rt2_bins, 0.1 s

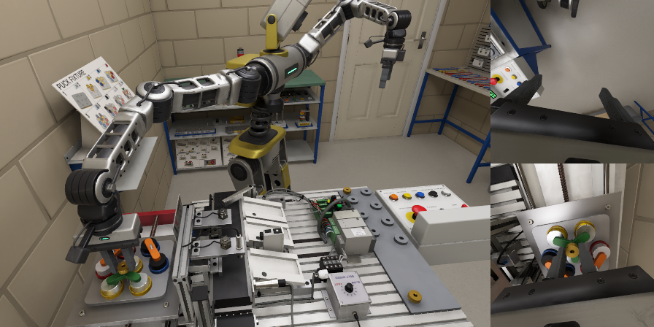R 66 -767 993, 0 0 -100, -77 -63 0, 25. L 397 245 1162, 0 0 -100, 0 100 0, 110. Base. Camera 512 -958 1485, -46 71 -53, 85 52 -4

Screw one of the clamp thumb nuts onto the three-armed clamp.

0 128 128 128 128 128 84 217 128 128 128 128 128 128 0 128 128 128
